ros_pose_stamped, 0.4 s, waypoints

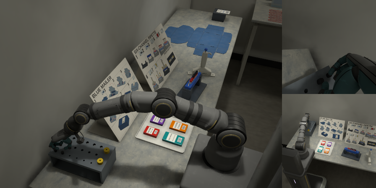R 679 213 112, 2 1 -100, 89 46 3, 10, tips 14 24 90, 14 56 92, 5 37 62. Base. Camera 104 736 991, 30 -72 -63, -92 -40 2
pose: {position: {x: 0.6790, y: 0.2134, z: 0.1123}, orientation: {x: 0.519, y: 0.854, z: 0.012, w: 0.006}}
gripper: {position: 0.0099}
thumb: {thumb_x: 0.0145, thumb_y: 0.0237, thumb_z: 0.0904}
index: {index_x: 0.0144, index_y: 0.0556, index_z: 0.0915}
middle: {middle_x: 0.0054, middle_y: 0.0367, middle_z: 0.0621}
base: {forward: 0.0000, left: 0.0000, turn_left: 0.000}

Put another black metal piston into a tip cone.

pose: {position: {x: 0.6793, y: 0.2151, z: 0.0915}, orientation: {x: 0.519, y: 0.854, z: 0.014, w: 0.007}}
gripper: {position: 0.0101}
thumb: {thumb_x: 0.0147, thumb_y: 0.0240, thumb_z: 0.0904}
index: {index_x: 0.0143, index_y: 0.0560, index_z: 0.0913}
middle: {middle_x: 0.0054, middle_y: 0.0367, middle_z: 0.0618}
